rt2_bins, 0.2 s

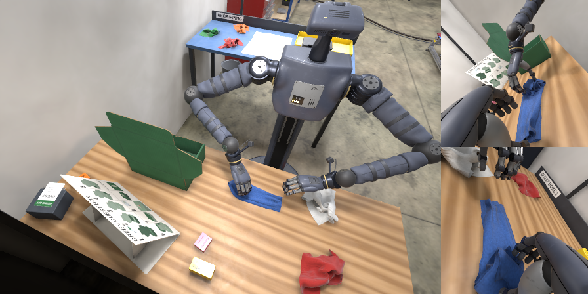R 449 -174 38, 2 1 -100, 68 73 2, 58, tips 15 10 124, 21 83 125, 4 83 125, -13 84 121, -28 86 109. L 430 45 93, 10 -41 -91, -23 88 -42, 56, tips 15 -12 124, 21 -83 125, 4 -83 125, -13 -83 122, -28 -84 109. Base. Camera 1003 -134 962, -62 -18 -76, -30 95 2

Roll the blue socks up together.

0 124 122 128 138 118 123 101 128 128 128 128 128 128 128 128 128 128 128 128 128 128 128 128 128 128 128 128 128 106 128 128 128 128 128 128 128 128 128 128 128 128 128 128 128 128 128 128
